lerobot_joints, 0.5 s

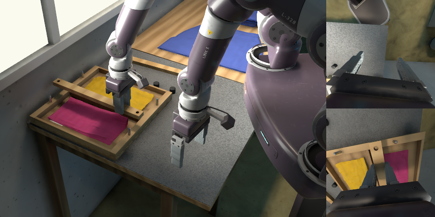R joints 14 43 30 83 0 23 22, 465 -285 86, 1 -1 -100, 57 82 0, 26. L joints -43 21 37 106 0 16 0, 298 -26 143, 0 -1 -100, 68 74 0, 94. Torso joints 772. Base. Camera 450 663 849, -9 -77 -63, -99 10 2
{"right_j1.pos": 13.6, "right_j2.pos": 43.1, "right_j3.pos": 29.7, "right_j4.pos": 83.3, "right_j5.pos": -0.3, "right_j6.pos": 23.3, "right_j7.pos": 21.5, "right_grip.pos": 28, "left_j1.pos": -42.7, "left_j2.pos": 21.1, "left_j3.pos": 36.8, "left_j4.pos": 106.1, "left_j5.pos": 0.0, "left_j6.pos": 15.5, "left_j7.pos": 0.2, "left_grip.pos": 100, "t1.pos": 771.5, "forward.pos": 0.0, "left.pos": 0.0, "turn_left.pos": 0.0}

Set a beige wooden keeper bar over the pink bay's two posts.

{"right_j1.pos": 13.5, "right_j2.pos": 42.9, "right_j3.pos": 29.9, "right_j4.pos": 83.5, "right_j5.pos": -0.5, "right_j6.pos": 23.0, "right_j7.pos": 21.8, "right_grip.pos": 0, "left_j1.pos": -42.6, "left_j2.pos": 21.0, "left_j3.pos": 36.9, "left_j4.pos": 106.3, "left_j5.pos": 0.1, "left_j6.pos": 15.4, "left_j7.pos": 0.0, "left_grip.pos": 100, "t1.pos": 771.6, "forward.pos": 15.1, "left.pos": 19.3, "turn_left.pos": 0.0}
